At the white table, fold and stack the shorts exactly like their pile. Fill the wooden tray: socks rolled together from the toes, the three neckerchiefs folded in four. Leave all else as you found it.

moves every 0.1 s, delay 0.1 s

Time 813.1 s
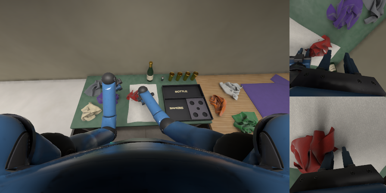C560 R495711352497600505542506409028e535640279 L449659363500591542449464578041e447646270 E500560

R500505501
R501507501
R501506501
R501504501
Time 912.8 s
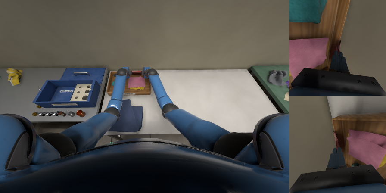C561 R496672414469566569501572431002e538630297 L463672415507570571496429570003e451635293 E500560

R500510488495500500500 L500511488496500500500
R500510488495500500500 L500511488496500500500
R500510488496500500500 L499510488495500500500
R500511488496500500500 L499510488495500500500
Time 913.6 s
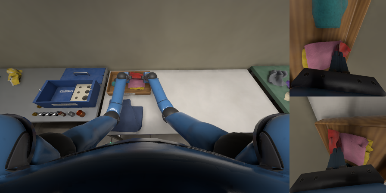C561 R496682403469575559501562422002e539633292 L463682404507578562496439579003e451638288 E500560

R500509489496500500500 L499509489495500500500
R500508489496500500500 L500508489496500500500
R500507490497500500500 L500507490497499501500
R500507490497500500500 L500507490497499501500
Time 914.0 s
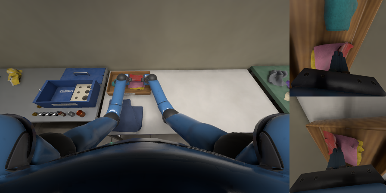C561 R496685398469578554500557418002e539635290 L463686399507582556496444583003e451638286 E500560

R500508489497500500500 L500507490497500500500
R500507489497500500500 L499507490
R500507490 L499507489498500500500
R500506491498500499500 L499507490497500500500
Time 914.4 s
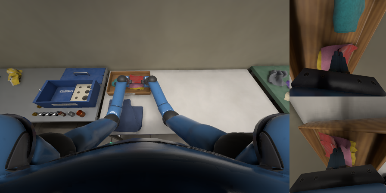C561 R496689394469580551500554416002e539636288 L462689395507584553496447585003e451640283 E500560

R500505492497500499500 L500506492497500500500
R500505493497500500500 L500505493497500500500
R500505494497500500500 L500504494497500500500
R500503495497500500500 L500502495497500500500
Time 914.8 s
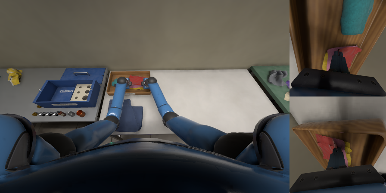C561 R496691391469582548501550414002e539637287 L462692391507587550496451587003e450640283 E500560

R500501497497500500500 L500501497497500500500
L500500499
hold
hold
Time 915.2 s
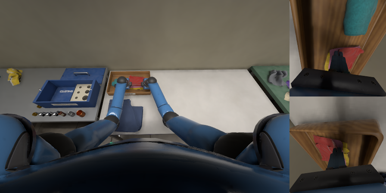C561 R496692390469584545501548412002e539636288 L462693390507588547496453588003e450640283 E500560

hold
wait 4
R500501498 L500501498
R500502496 L500502496
R500502494 L500502495
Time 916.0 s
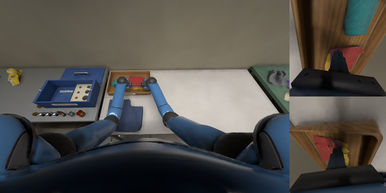C561 R496692389469584545501548412002e539637287 L462693390507588547496453588003e450640282 E500560

R500501495500500500510 L500501495500500500510
R500501497500500500507 L500501496500500500506
R500500499
hold
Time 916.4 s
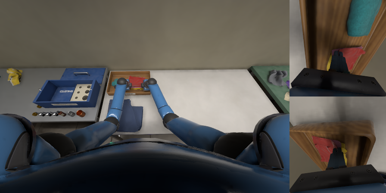C560 R496693388469584545501548412010e540638286 L462694388507588547496453588007e450641281 E500560

hold
hold
R500499500500500500507 L500499500500500500507
hold
R500499500 L500499500
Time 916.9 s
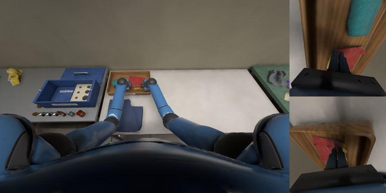C560 R496693388469584545501548412010e540638286 L462694388507588547496453588007e450641281 E500560

hold
R500499500 L500499500
hold
R500499500500500500507 L500499500500500500508
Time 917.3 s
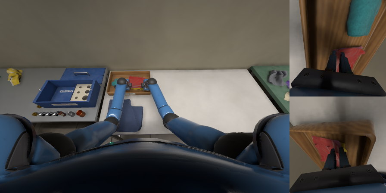C561 R496693388469584545501548412015e540638286 L462693388507588547496453588014e450641281 E500560

hold
L500499500
R500499499
R500498499 L500498500
R500498499 L500497499
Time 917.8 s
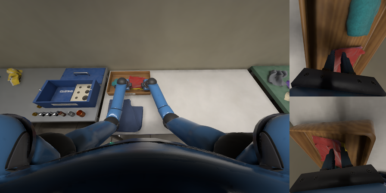C561 R496692387469584545501548412022e540638286 L462693388507588547496453588022e450641281 E500560

R500498498 L500497497
R500497496 L500497496
R500496494 L500497495
R500496494 L500496494
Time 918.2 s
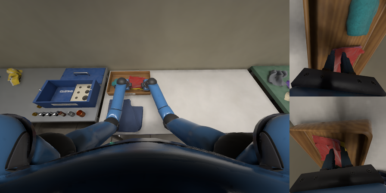C561 R496691386469584545501548412022e540639284 L462692387507588547496453588022e450642280 E500560

R500496494 L500495493
R500494495 L500495494
R500494495 L500495495
R499494495 L500494495
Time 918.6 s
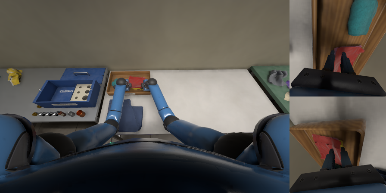C560 R496689384469584545501548412022e541640282 L462690384507588547496453588022e450643278 E500560

R499494495 L500493495
R500492494 L499493495
R500491493500501500507 L499492494500499500507
R501490492500503500500 L498489492500498499500
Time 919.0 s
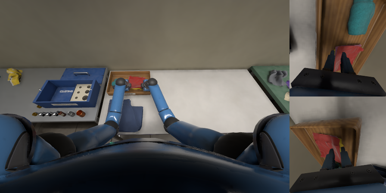C561 R496685381469584546500548412022e541641280 L462686382507588547496453588022e450644275 E500560

R504488491499506499514 L497487490500496499514
R507485489499507499500 L494485489500495499500
R509483486499507499511 L491483487500495498514
R511481484499507499500 L488480485500495498500
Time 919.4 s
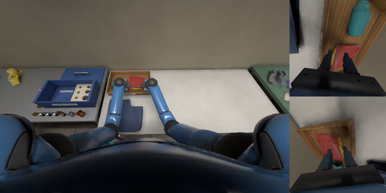C561 R498679376475585547492547412044e542643275 L459680377506588548489453588043e449645271 E500560

R513478483499507499507 L486479483499495498508
R515477482499507499500 L484477482499496498500
R517476482499507499507 L482476482500495499507
R518476481499507499500 L482475482500495499500
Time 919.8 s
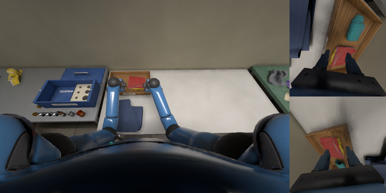C560 R505669368481585549483546413058e544645270 L453670370505588548481454587058e447646267 E500560

R519475480498507499507 L481476481499495498507
R519475481498507499500 L481476481499495498500
R519476482499507499507 L480476482500495499507
R518478482499507499500 L481477483500496499500
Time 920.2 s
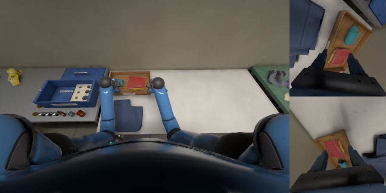C560 R513658360487586549474545414072e546646266 L444659361503588548473455585072e446647264 E500560

R518478483498507499508 L482478483499496498507
R517480485498508499500 L483480485499495498500
R515483486499508499507 L485482487499495499508
R512485488499507499500 L487485489500495499500
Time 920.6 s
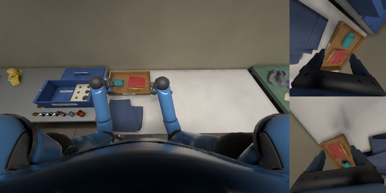C560 R520649353494587548465543417087e546647265 L437650354502588547466456583087e444647264 E500560

R510488491499507498507 L490488491500495498507
R507491494499507499500 L493492494499495498500
R505494496499506499500 L495495496499496499500
R502497499499504499500 L498497498500497499500
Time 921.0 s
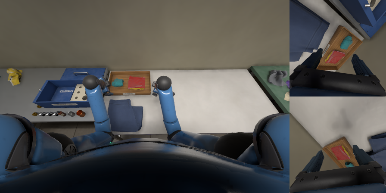C560 R524645350500588548458543420094e546646266 L433646351501588547460458581094e443647265 E500560

R500499500
L500500500500500500500
L500500500
hold
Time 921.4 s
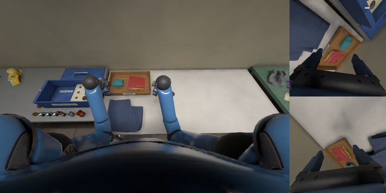C561 R524645350501588547457543421094e545646266 L433646351501588547458458580094e443647264 E500560

hold
hold
hold
hold
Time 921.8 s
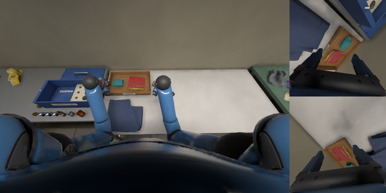C561 R524645350501588547457543421094e545646266 L433646351501588547458458580094e443647264 E500560

hold
